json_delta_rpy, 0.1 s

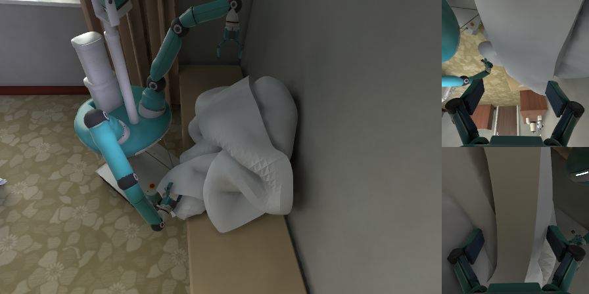R 469 -89 544, -32 94 -6, -57 -14 81, 96. L 384 418 1138, 25 -30 -92, 81 58 3, 96. Camera 952 -527 1841, -29 53 -80, 79 60 11

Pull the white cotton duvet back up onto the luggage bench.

{}
